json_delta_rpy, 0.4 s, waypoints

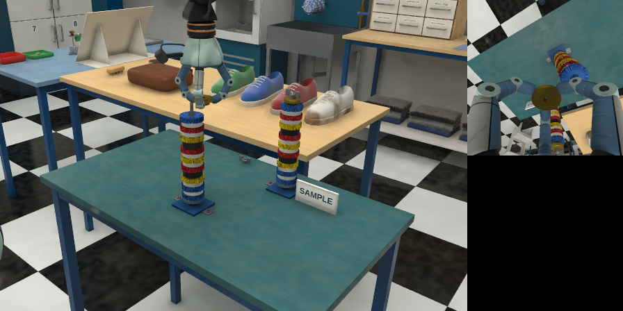R 466 -243 290, 0 -1 -100, 82 58 0, 37, tips 0 -25 132, 23 14 132, -23 14 132. Base. Camera -248 -930 612, 70 58 -41, 65 -76 2

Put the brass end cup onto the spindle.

{"arm": {"position": {"x": 34.9, "y": 40.1, "z": -6.6}, "rotation": {"roll": 0.1, "pitch": -0.2, "yaw": 0.0}, "grip": 0.16, "thumb": {"thumb_x": 0.0, "thumb_y": 5.9, "thumb_z": -2.8}, "index": {"index_x": -6.8, "index_y": -4.4, "index_z": -3.7}, "middle": {"middle_x": 6.8, "middle_y": -4.3, "middle_z": -3.6}}, "base": {"forward": 0.1, "left": -0.2, "turn_left": 0.0}}
